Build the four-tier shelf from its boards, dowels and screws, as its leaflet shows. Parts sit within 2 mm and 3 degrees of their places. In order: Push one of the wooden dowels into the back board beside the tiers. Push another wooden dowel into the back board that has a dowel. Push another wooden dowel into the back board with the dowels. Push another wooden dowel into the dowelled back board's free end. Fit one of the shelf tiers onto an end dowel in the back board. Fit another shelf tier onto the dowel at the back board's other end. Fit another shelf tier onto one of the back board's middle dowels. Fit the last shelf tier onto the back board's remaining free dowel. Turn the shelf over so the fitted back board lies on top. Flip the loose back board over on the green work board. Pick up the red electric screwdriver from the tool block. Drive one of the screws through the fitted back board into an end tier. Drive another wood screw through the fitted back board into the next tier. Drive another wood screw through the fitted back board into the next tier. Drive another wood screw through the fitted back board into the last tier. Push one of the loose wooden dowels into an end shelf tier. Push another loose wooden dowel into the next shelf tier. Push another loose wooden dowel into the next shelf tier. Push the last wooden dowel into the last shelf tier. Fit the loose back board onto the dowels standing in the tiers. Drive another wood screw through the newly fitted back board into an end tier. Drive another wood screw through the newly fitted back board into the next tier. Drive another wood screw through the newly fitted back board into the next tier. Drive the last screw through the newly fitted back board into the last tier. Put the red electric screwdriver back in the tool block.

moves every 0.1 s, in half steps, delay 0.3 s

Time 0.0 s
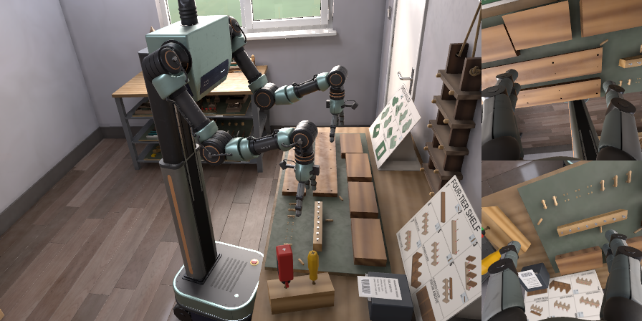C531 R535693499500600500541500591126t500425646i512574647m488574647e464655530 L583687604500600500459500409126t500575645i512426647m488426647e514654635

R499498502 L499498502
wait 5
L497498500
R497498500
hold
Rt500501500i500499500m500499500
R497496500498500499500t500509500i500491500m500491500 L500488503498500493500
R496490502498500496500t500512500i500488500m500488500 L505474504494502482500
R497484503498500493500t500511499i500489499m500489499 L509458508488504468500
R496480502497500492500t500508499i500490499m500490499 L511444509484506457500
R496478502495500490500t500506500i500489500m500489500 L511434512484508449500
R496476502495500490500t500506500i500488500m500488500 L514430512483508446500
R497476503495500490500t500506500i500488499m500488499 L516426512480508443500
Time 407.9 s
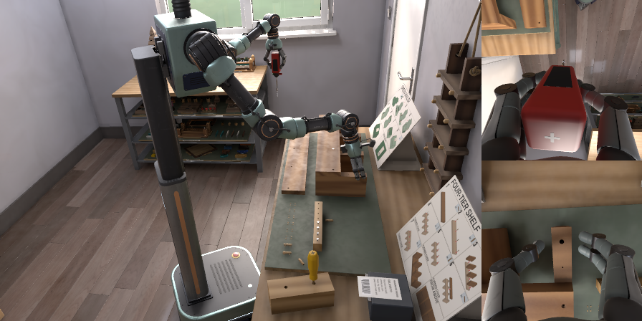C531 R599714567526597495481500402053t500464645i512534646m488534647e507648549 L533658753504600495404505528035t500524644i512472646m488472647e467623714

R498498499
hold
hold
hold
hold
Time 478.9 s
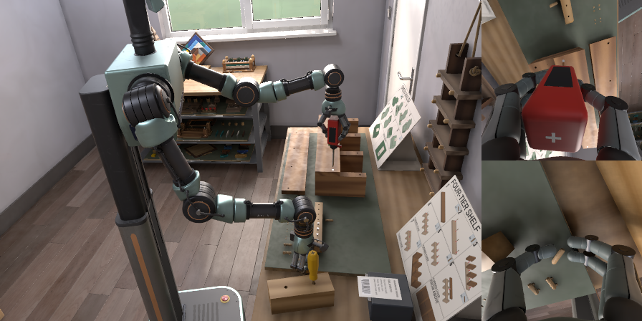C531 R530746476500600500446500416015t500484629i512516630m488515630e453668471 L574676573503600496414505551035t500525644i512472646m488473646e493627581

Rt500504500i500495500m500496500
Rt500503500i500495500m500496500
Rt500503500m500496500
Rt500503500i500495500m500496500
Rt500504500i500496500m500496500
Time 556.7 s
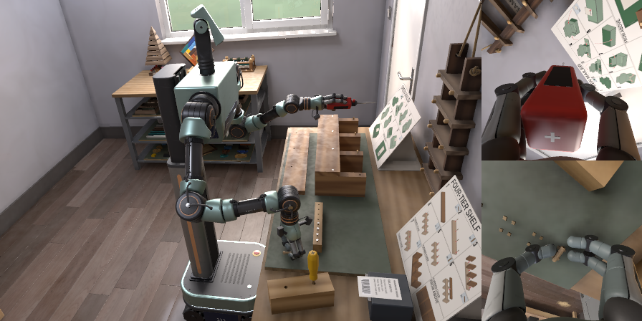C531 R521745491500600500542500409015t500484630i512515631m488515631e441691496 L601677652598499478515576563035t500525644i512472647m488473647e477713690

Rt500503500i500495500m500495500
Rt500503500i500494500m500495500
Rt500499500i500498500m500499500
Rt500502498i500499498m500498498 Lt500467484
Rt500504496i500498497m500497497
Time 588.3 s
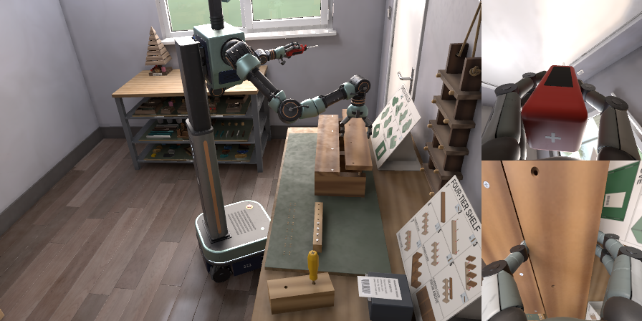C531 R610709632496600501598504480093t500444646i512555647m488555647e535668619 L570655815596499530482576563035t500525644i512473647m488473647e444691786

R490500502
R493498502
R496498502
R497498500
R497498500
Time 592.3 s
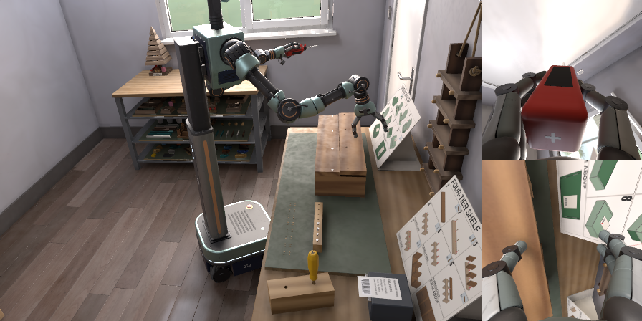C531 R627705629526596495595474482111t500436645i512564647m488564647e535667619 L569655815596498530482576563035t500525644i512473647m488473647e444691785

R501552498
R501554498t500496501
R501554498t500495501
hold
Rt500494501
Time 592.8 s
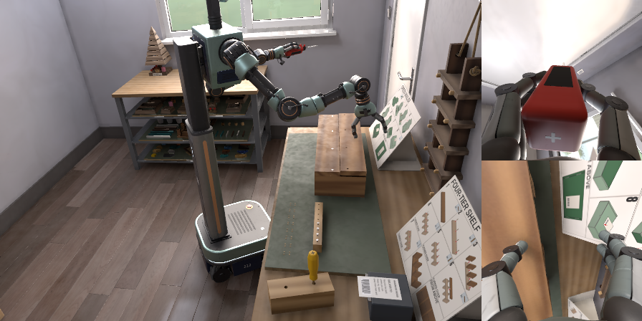C531 R626706629523597495595476482110t500437645i512564647m488564647e537667621 L569655816596498530482576562035t500525644i512473647m488473647e444691785

Rt500493501
hold
R498556499t500493500
R498560499t500493499
R498562499t500492499
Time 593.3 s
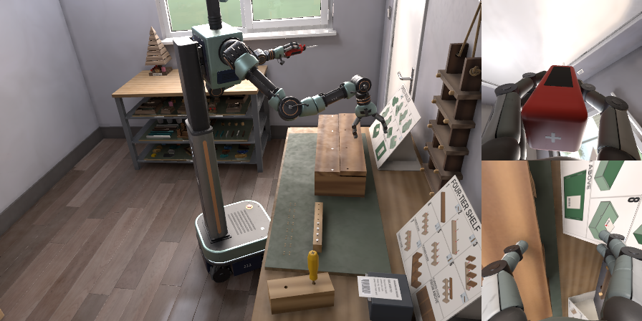C531 R627706629522597496596477482110t500437646i512564647m488564647e538666621 L569655816596498530482576562035t500525644i512473647m488473647e444691785

R498564499
Rt500491499
hold
hold
R498536499t500490498
R499512504
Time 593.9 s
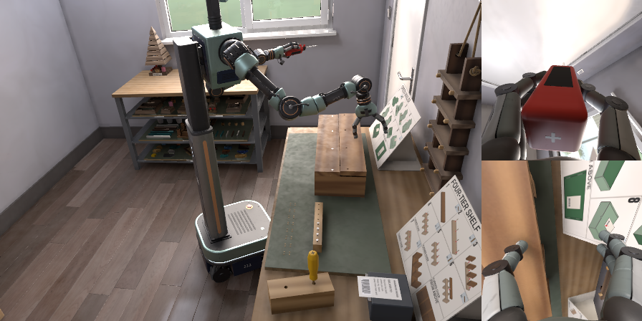C531 R627706629522598496596478483110t500437646i512564647m488564647e538666622 L569655816596498530482576562035t500525644i512473647m488473647e444691785

R505486531
R509466563t500491498
R514462597499502489500t500498499
R517476615t500505501
R522490627500500497500t500507501
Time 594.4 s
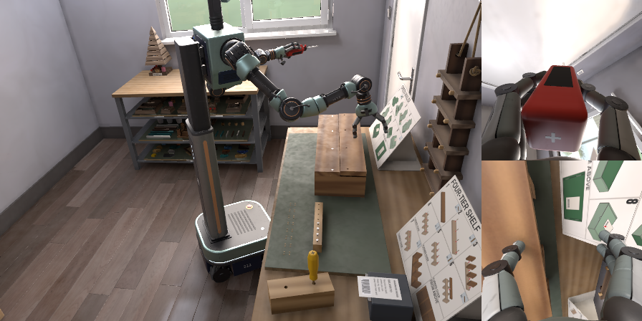C531 R628705633524597495595476482119t500429645i512564647m488564647e538668625 L571655815596499530481576563035t500525644i512473647m488473647e444691786

R526494626t500506501
R525496624
R523494623
R520494620
R518494614
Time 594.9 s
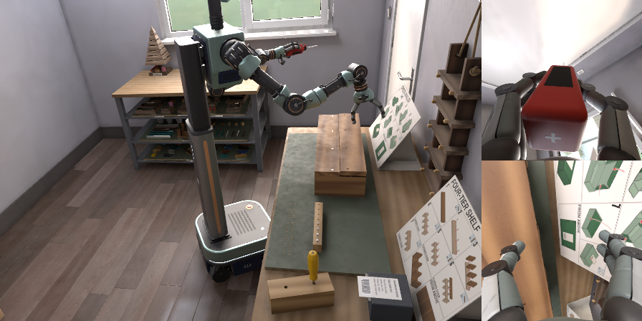C531 R634701663527596495594473481113t500434645i512564647m488564647e545668652 L570655815595499530482576563035t500525644i512473647m488473647e444691786

R513508588
R508522558
R502520525
R499506507
hold
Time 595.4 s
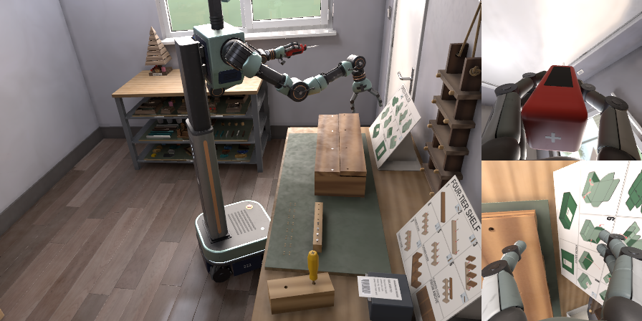C531 R640702690527596495594473482113t500434646i512564647m488564647e549661671 L570655816595499530482576562035t500525644i512473647m488473647e444691786

R497498497
hold
hold
R498500496
R500500494
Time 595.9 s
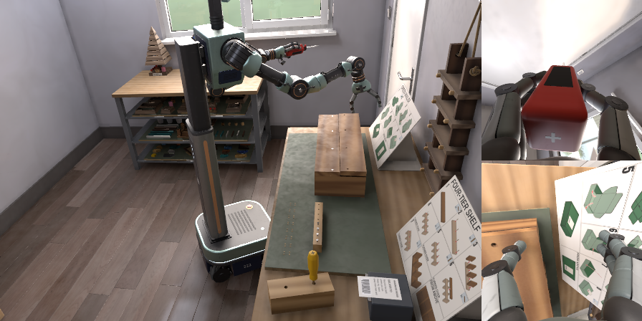C531 R640703693527596495594473482113t500434646i512564647m488564647e549661672 L570655815596499530482576563035t500525644i512473647m488473647e443691786

hold
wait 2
R497508497498500499500
R497516497
R496522499
R497524500
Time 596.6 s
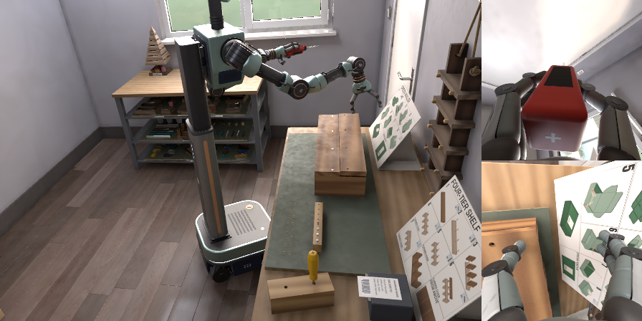C531 R641704692527596495594472482113t500434646i512564647m488564647e549661672 L570655815596499530482576563035t500525644i512473647m488473647e443691786

R498532499
R498540499
R498548499
R498552499
R498554499
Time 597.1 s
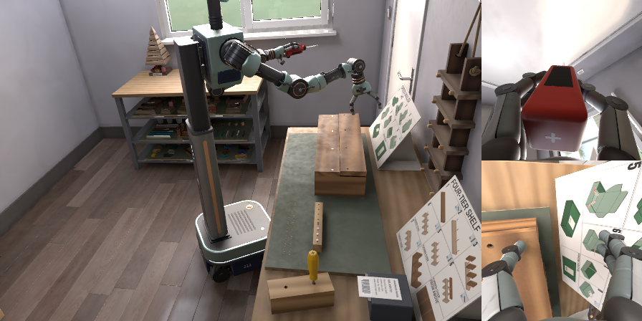C531 R640706692526596495595473482112t500435645i512564647m488564647e550659672 L569655815596498530482576563035t500525644i512473647m488473647e444691785

R498556499
hold
hold
hold
R497558497t500498502
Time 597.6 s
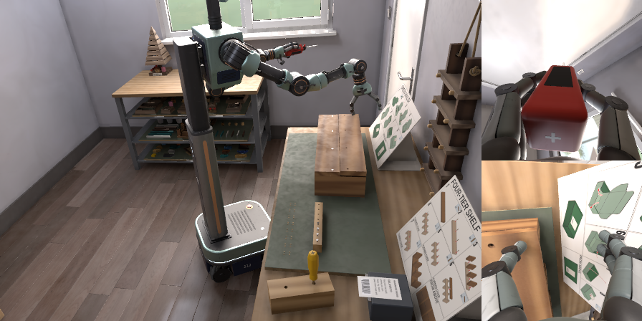C531 R640707692523597496596476482111t500436645i512564647m488564647e552657672 L569655815596498530482576563035t500525644i512473647m488473647e444691785

R497564497
R497568497
R497572497
hold
Rt500497501
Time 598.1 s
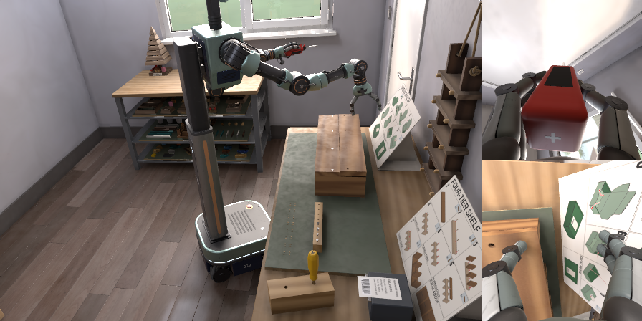C531 R640707692523597496596477482111t500436645i512564647m488564647e553656672 L569655815596498530482576562035t500525644i512473647m488473647e444691785

hold
hold
R497544497t500496501
R495518493
R489490470498502490500
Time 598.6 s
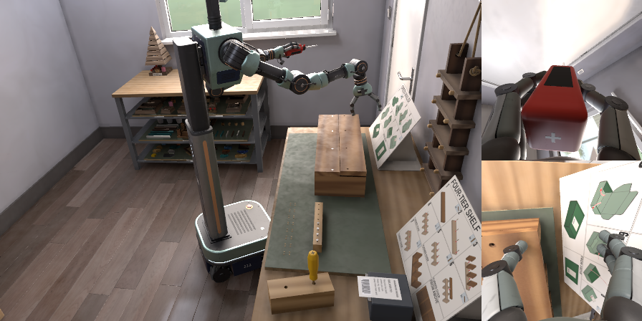C531 R640708692522598496596478482111t500437646i512564647m488564647e553655672 L569655815596498530482576562035t500525644i512473647m488473647e444691785

R477468438500502497500t500494499
R462464404503500503500t500497499
R448478386503500508500t500501499
R443492377504500514500 Li500529489m500528490
R447496380503500515500t500502500
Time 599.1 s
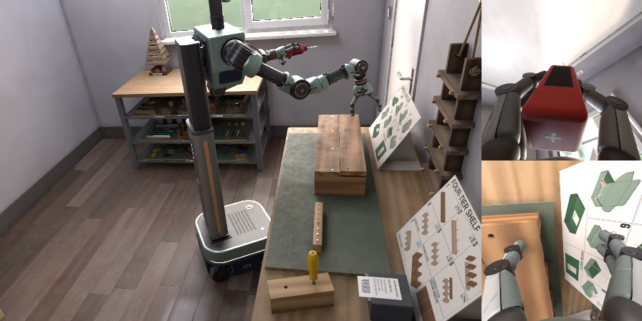C531 R638704685520598496596479481115t500433646i512564647m488564647e549663664 L571655816596499530482576562035t500525644i512473647m488473647e444691786

R450500380504498517500t500501500
R449502379504498517500
R447500378503500515500
R446498379503500515500
R446498379504500514500
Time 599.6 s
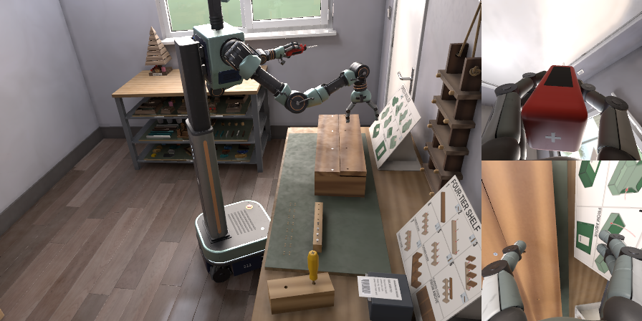C531 R624703654508600499598492482113t500435646i512564647m488564647e543668637 L570655815596499529482576563035t500525644i512473647m488473647e444691786

R447498380504500514500
R446496382503500515500
R445494383503500515500
R443492382503500515500
R443492385503500515500
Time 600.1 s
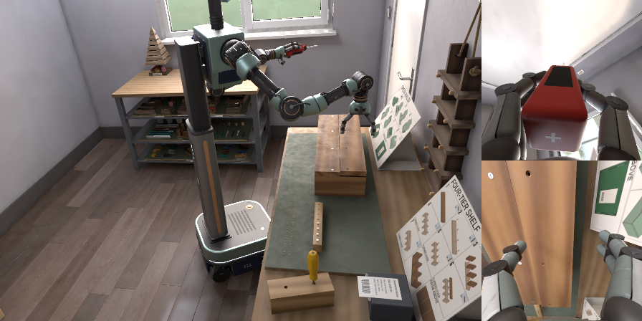C531 R610703623495600502598505482112t500435646i512564647m488564647e535661610 L570655815596499529482576563035t500525644i512473647m488473647e444691786

R442490384503500515500
R442490384501502514500
R442490386501502514500
R444494393501500511500
R456506417501500508500
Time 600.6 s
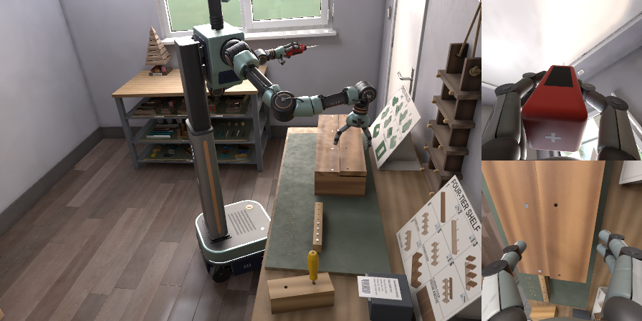C531 R595701592481598504597519482112t500435646i512564647m488564647e526647592 L570655815596499529482576563035t500525644i512473647m488473647e444691786

R468518446
R483516474
R491506492499500502500
hold
hold
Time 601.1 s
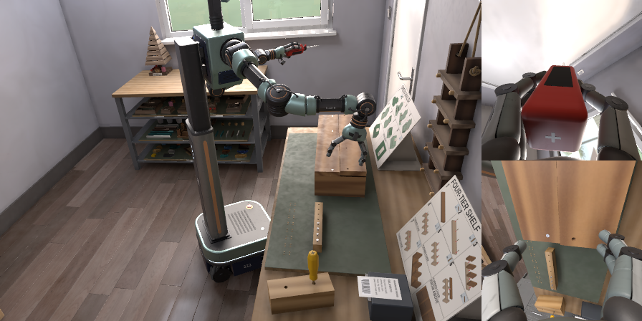C531 R585703571474596506595527482112t500435646i512564647m488564647e522641587 L570655815596499530482576563035t500525644i512473647m488473647e444691786

R497496500
hold
R496502502
R495510503
R496516505499500502500
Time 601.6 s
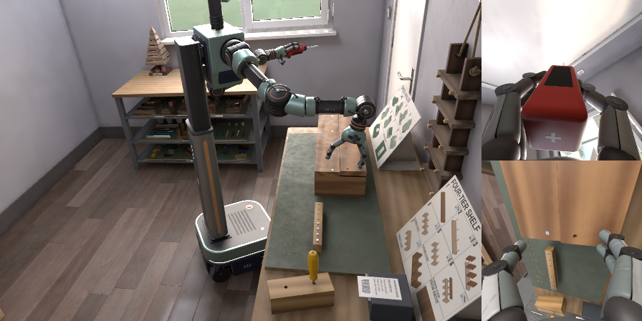C531 R584704570473596505594527482112t500435646i512564647m488564647e523641587 L570655815596499530482576563035t500525644i512473647m488473647e444691786

R497518503
R496520502
R496528502
R494534500
R494538500
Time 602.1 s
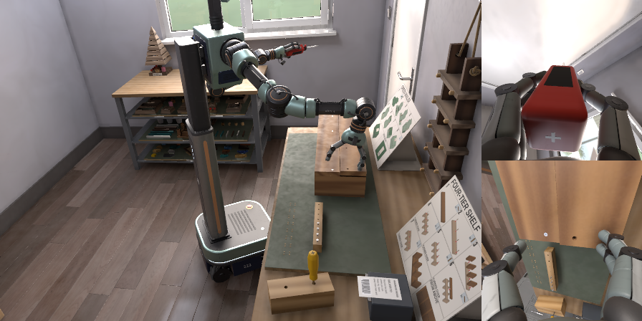C531 R585706571474596504595527481111t500435646i512563647m488563647e523643588 L570655815596498530482576563035t500525644i512473647m488473647e444691785

R494540500i500504500m500504500
R492542501
R492542501i500506500m500506500
Ri500507500m500507500
Ri500508499m500508499
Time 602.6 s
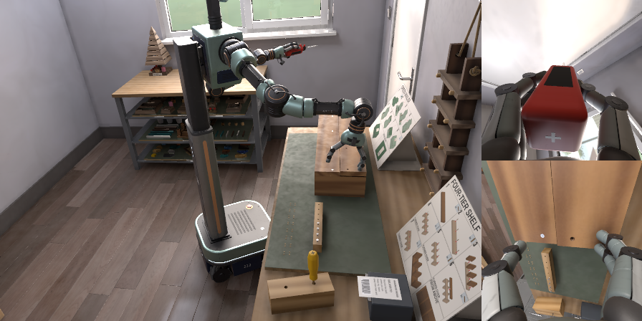C531 R585707570478597503596522481108t500435646i512560647m488560647e523643588 L569655816596498530482576562035t500525644i512473647m488473647e444691785

Ri500510499m500509499
Rm500510499
R492542501i500511499m500511499
R492548501i500512498m500512498
R492552501i500513498
R492554501i500514498m500513498
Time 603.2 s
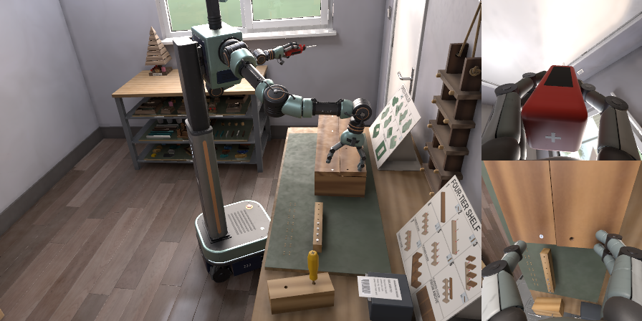C531 R585707570479598503596521481108t500435646i512560647m488560647e522643588 L569655816596498530482576562035t500525644i512473647m488473647e444691785

R494556500m500514497
R494554500i500515498m500514497
Ri500515497m500515496
Ri500516497
Ri500517497m500516496
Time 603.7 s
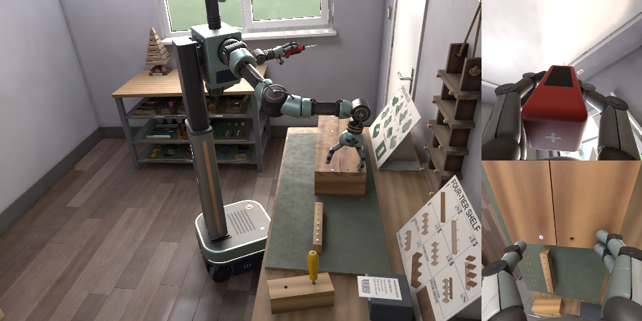C531 R585708571481598503596520480108t500435646i512560647m488560647e522643588 L568655816596498530482576562035t500525644i512473647m488473647e444691785

R493542502i500518497
R493526502i500519496
R494502500
R497472500i500518496m500503499
R494446500i500515496m500492502
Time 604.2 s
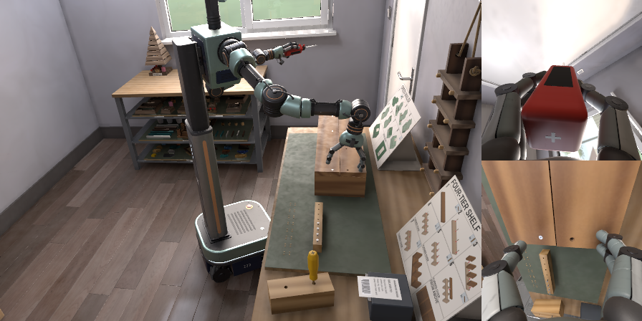C531 R584708571480598503596520480111t500435646i512561647m488565647e522643587 L568655816596498530482576562035t500525644i512473647m488473647e444691785

R492428503i500498500m500490503
R486436504i500488503m500492502
R487450502i500487503
R492472501
R499488502m500499500
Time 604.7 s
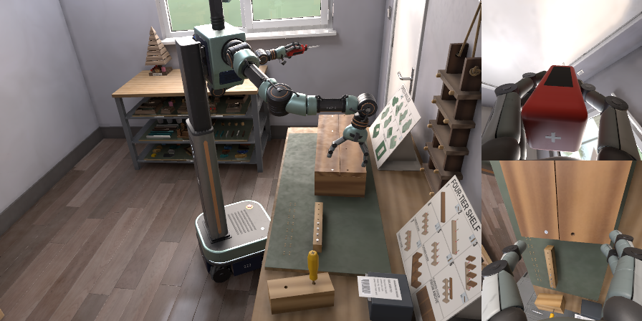C531 R585698571473596505594527481119t500435646i512575644m488567646e523637585 L571655815595499530482576563035t500525644i512473647m488473647e444691786

hold
hold
R493498502
hold
hold
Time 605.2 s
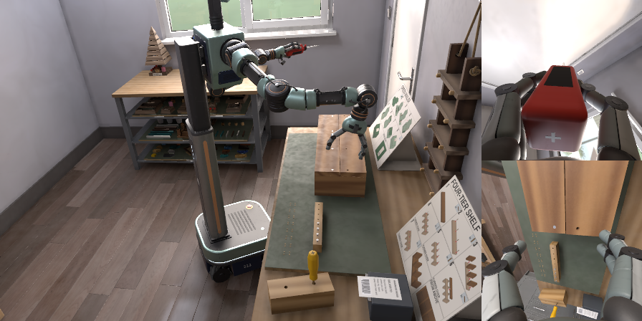C531 R585693571473596505594528481112t500435646i512565647m488564647e523635585 L570655815596499530482576563035t500525644i512473647m488473647e444691786

B500498498
B498493492
B496485482
B493476472
B491467462
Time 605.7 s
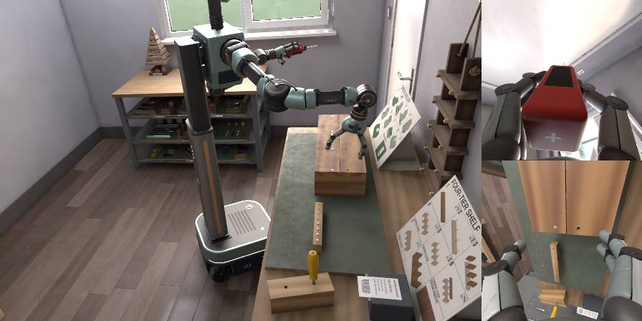C531 R584693570473596505594528481112t500435646i512565647m488564647e521635583 L571655814596499529482576563035t500525644i512473647m488473647e445691785

B488460454
B486454446
B484448438
B482442431
B480437425
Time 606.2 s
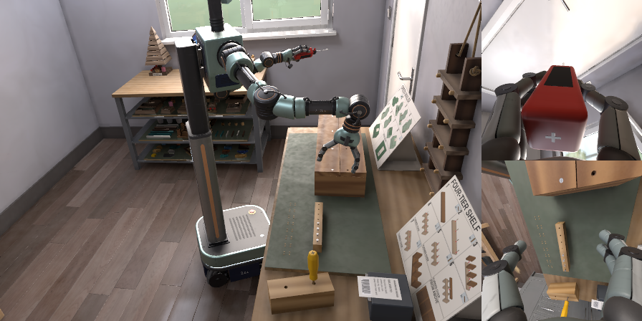C531 R566693539473596508591528469112t500435646i512565647m488564647e503635556 L584655783599499517490576564035t500525644i512473647m488473647e456691767

B478434421
B477431417
B477430416
B477429415
B477431416
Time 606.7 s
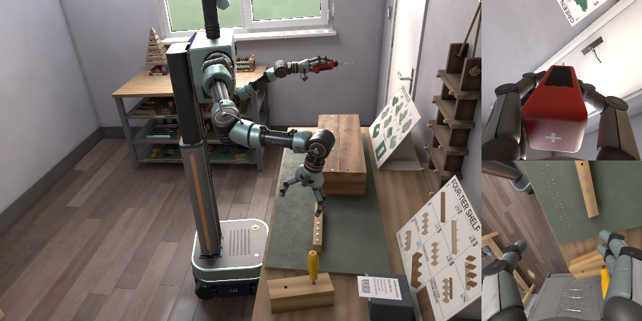C531 R518693482476596515580528447112t500435646i512565647m488564647e460635514 L598655713600499491507576565035t500525644i512473647m488473647e470691730

B477432418
B477432419
B479436424
B481441428
B483446434
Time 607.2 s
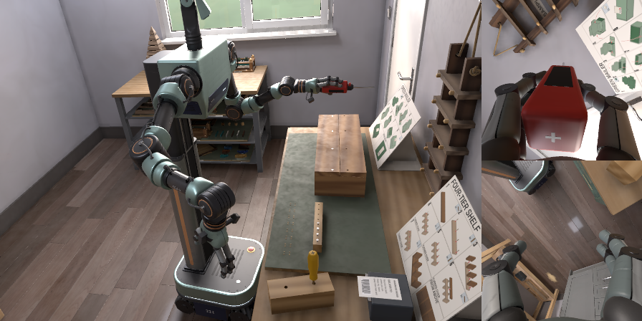C531 R446693434482596521561528426112t500435646i512565647m488564647e401635482 L591655631592499462526576560035t500525644i512473647m488473647e475691685

B485450440
B488457450
B490465459
B492473467
B494481476
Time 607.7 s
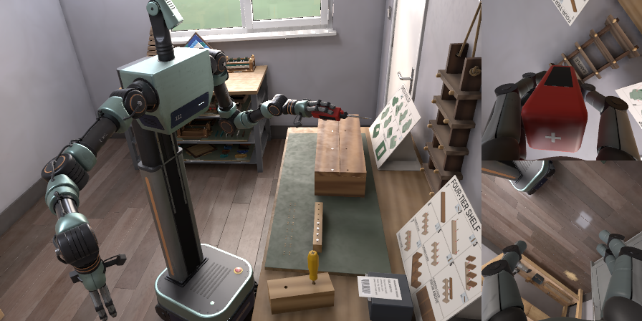C531 R380693413488596525541528413112t500435646i512565647m488564647e351635471 L568655569581499441540576552035t500525644i512473647m488473647e469691652

B497488486
hold
hold
hold
hold
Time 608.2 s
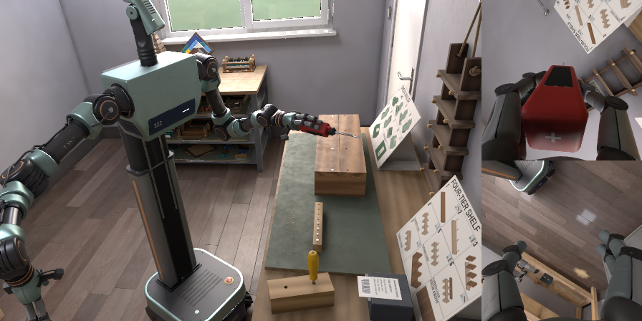C531 R353693409490596526533528410112t500435646i512565647m488564647e334635470 L555655548575498434544576548035t500525644i512473647m488473647e465691641

hold
hold
hold
hold
hold
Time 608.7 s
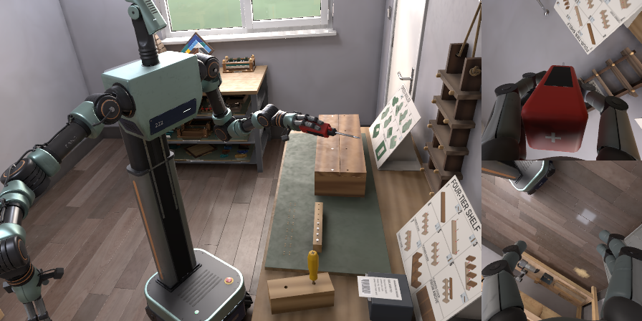C531 R354693409490596526533528410112t500435646i512565647m488564647e334635470 L556655548575499434544576548035t500525644i512473647m488473647e465691641

L501506498502496513500
L498514490506492526500
L494522479510490540500
L495530472514490551500
L496534468516488561500
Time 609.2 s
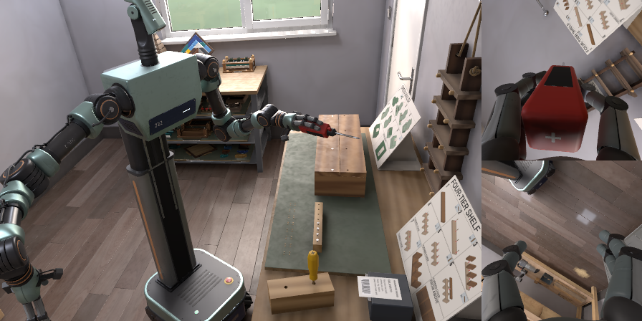C531 R354693410490596526533528410112t500435646i512565647m488564647e334635470 L556657548576504435538578550035t500525644i512473647m488473647e464692635

L498534466517486563500
L496534465520486562500
L496534462522484564500
L493534459523482562500
L493532457523480559500
